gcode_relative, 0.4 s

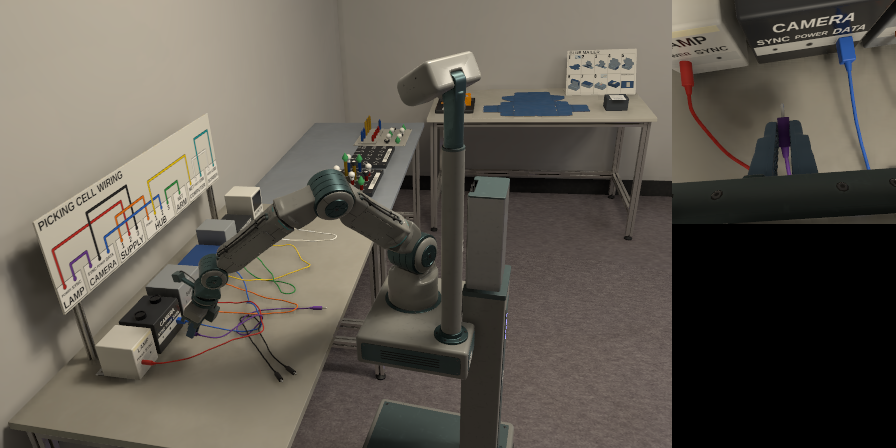R 577 366 73, 46 1 -89, 3 -100 1, 11. Base. Camera -282 1405 980, 34 -83 -44, -94 -34 -8

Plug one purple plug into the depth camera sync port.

G91 G1 X45.5 Y5.1 Z-18.6 A0.0 B-0.1 C2.8 S0.0
